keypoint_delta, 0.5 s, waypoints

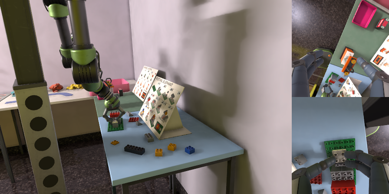R -215 442 1134, 3 100 -3, -99 3 -13, 18, tips 0 -19 130, 12 16 129, -12 16 130. L -453 128 1640, 0 100 0, 82 0 57, 84, tips 0 51 146, 12 -50 147, -12 -50 147. Base. Camera 492, -2 26 97, 100 6 0

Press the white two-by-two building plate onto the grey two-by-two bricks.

R500500501507499499493499498t500496500i500504500m500504500 L501500500503501503495501498t500500500i500500500m500500500 B500500500
